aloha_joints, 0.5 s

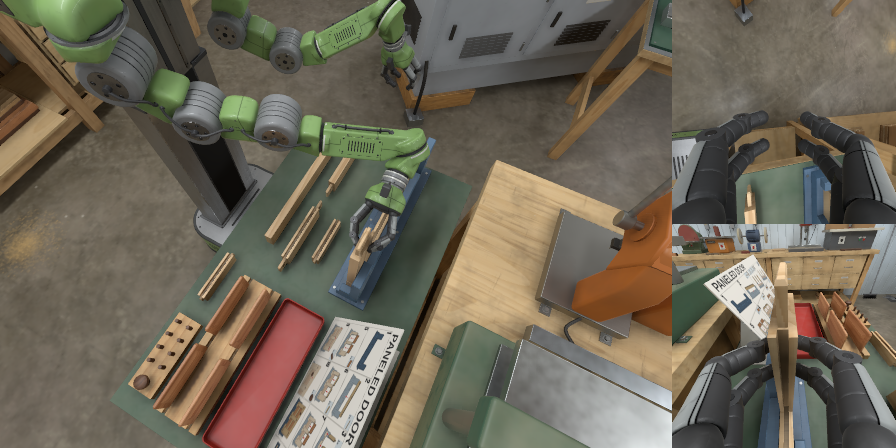R joints -23 47 27 14 60 140 -44, 640 -199 224, 2 -93 -37, -100 -2 0, 15, tips 18 -15 145, 18 16 146, -18 16 146, -18 -15 145. L joints 21 -21 74 71 124 131 -74, 495 390 167, 26 25 -93, 96 -7 25, 35, tips 18 25 147, 18 -25 146, -18 -25 146, -18 25 146. Torso joints 665. Base. Camera 712 -497 972, -19 38 -91, 88 47 1
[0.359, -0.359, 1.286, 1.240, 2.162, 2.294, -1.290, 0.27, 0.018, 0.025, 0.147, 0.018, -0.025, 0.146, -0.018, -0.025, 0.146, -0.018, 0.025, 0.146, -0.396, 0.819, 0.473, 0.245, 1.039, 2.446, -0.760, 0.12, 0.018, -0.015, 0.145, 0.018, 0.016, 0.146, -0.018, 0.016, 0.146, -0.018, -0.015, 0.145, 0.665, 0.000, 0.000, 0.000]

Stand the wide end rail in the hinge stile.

[0.358, -0.358, 1.286, 1.239, 2.161, 2.294, -1.289, 0.27, 0.018, 0.025, 0.146, 0.018, -0.025, 0.146, -0.018, -0.024, 0.146, -0.018, 0.025, 0.146, -0.396, 0.823, 0.468, 0.245, 1.042, 2.445, -0.758, 0.15, 0.019, -0.016, 0.146, 0.018, 0.019, 0.146, -0.018, 0.019, 0.146, -0.018, -0.016, 0.146, 0.665, 0.000, 0.000, 0.000]
